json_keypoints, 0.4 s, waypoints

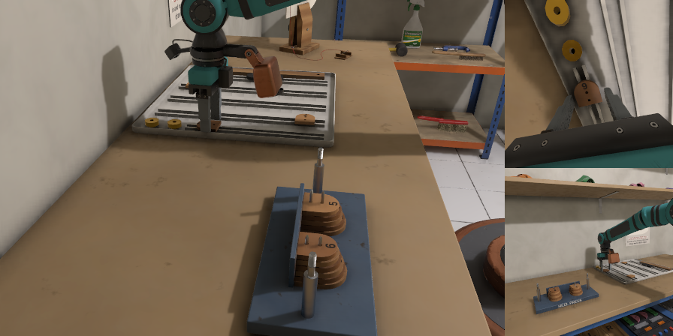R 837 89 829, 0 0 -100, -6 -100 0, 56. Camera 589 957 1213, 16 -86 -48, -98 -18 1
{"arm": {"points": [837.5, 88.6, 948.9, 839.9, 126.8, 828.9, 835.0, 50.9, 828.8]}}

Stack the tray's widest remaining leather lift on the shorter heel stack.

{"arm": {"points": [837.1, 89.0, 953.0, 839.0, 118.6, 833.0, 835.2, 59.7, 832.9]}}
